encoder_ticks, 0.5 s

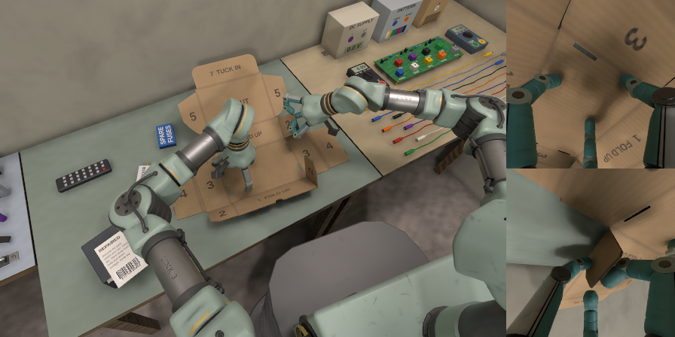R joints 79 40 -86 98 -128 54 130, 629 -102 61, 51 47 -73, -28 88 37, 14, tips 0 -6 149, 17 11 110, -16 10 108. L joints 76 24 -76 92 -144 120 90, 519 94 17, -1 -1 -100, 42 91 -1, 90, tips 0 53 146, 46 -26 147, -45 -27 147. Torso joints 259. Base. Camera 93 215 763, 49 -19 -85, -35 -94 1
2945,2507,1072,3167,592,2667,3525,14,0,-6,149,17,11,110,-16,10,108,2907,2320,1179,3097,414,3416,3070,90,0,53,146,46,-26,147,-45,-27,147,259,0,0,2048

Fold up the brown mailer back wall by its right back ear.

2841,2566,1110,3339,239,2630,3712,16,0,11,140,16,8,107,-16,10,108,2897,2319,1172,3097,402,3406,3077,89,0,53,147,39,-25,147,-48,-30,147,259,0,0,2048
